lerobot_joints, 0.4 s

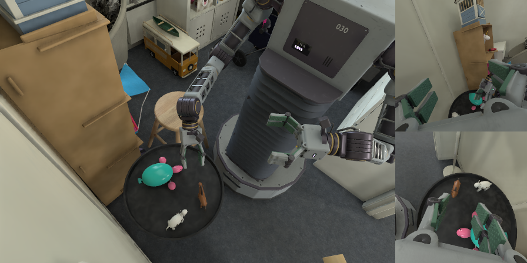R joints 6 21 -19 103 42 -69 143, 559 -113 660, 35 50 -79, 84 -54 3, 59. L joints -7 25 -3 139 -111 50 -28, 482 84 990, 58 -81 -11, -81 -58 3, 112. Torso joints 249. Camera 901 147 1527, -44 -33 -83, -69 72 8
{"right_j1.pos": 6.1, "right_j2.pos": 20.9, "right_j3.pos": -19.4, "right_j4.pos": 103.2, "right_j5.pos": 42.2, "right_j6.pos": -69.3, "right_j7.pos": 143.2, "right_grip.pos": 53, "left_j1.pos": -6.8, "left_j2.pos": 25.0, "left_j3.pos": -3.1, "left_j4.pos": 139.4, "left_j5.pos": -111.0, "left_j6.pos": 50.2, "left_j7.pos": -28.4, "left_grip.pos": 100, "t1.pos": 249.1}

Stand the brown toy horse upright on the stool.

{"right_j1.pos": 15.3, "right_j2.pos": 12.7, "right_j3.pos": -28.4, "right_j4.pos": 90.8, "right_j5.pos": 33.8, "right_j6.pos": -72.0, "right_j7.pos": 148.1, "right_grip.pos": 53, "left_j1.pos": -6.7, "left_j2.pos": 25.1, "left_j3.pos": -3.0, "left_j4.pos": 139.5, "left_j5.pos": -110.9, "left_j6.pos": 50.3, "left_j7.pos": -28.3, "left_grip.pos": 100, "t1.pos": 248.3}
